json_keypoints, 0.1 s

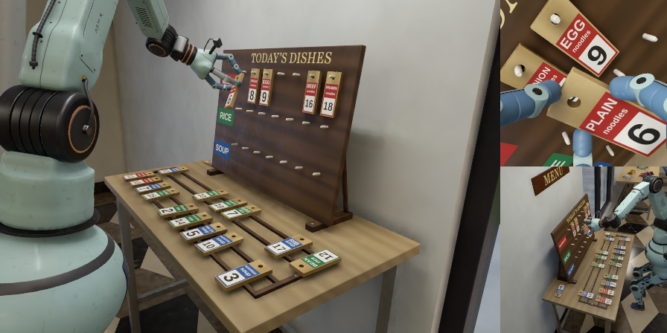R 524 299 1141, 86 -23 -46, -50 -15 -85, 47, tips 0 -29 145, 29 16 146, -29 16 146. Base. Camera -85 -668 1201, 54 79 -29, 82 -57 1
{"arm": {"points": [421.2, 325.7, 1196.3, 540.9, 303.7, 1169.3, 507.0, 293.3, 1111.9], "thumb": [0.0, -28.9, 145.0], "index": [29.0, 15.7, 145.8], "middle": [-29.2, 15.9, 146.0]}, "base": [0.0, 0.0, 0.000]}

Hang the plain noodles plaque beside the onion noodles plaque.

{"arm": {"points": [431.9, 364.5, 1191.2, 554.0, 355.4, 1180.7, 537.9, 350.6, 1130.6], "thumb": [0.0, -19.1, 141.5], "index": [9.1, 8.5, 138.8], "middle": [-8.3, 9.8, 139.0]}}
